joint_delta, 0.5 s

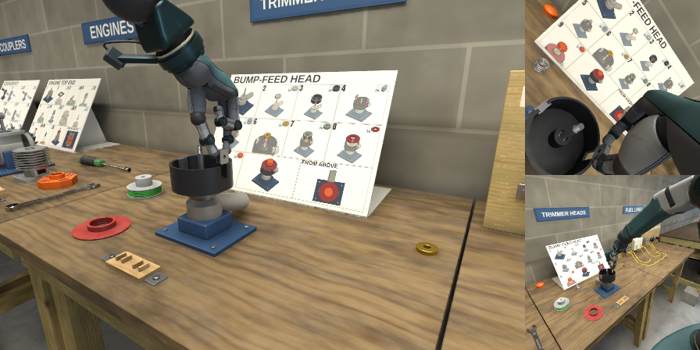R joints -10 18 109 15 -14, 612 107 158, 6 -13 -99, 93 36 1, 9, tips 15 27 124, 17 56 125, 7 44 63. Torso joints 609. Base. Camera 394 -363 263, 50 82 -29, 85 -53 -2

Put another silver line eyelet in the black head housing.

R500509506484503491t501513497i502488496m500501499
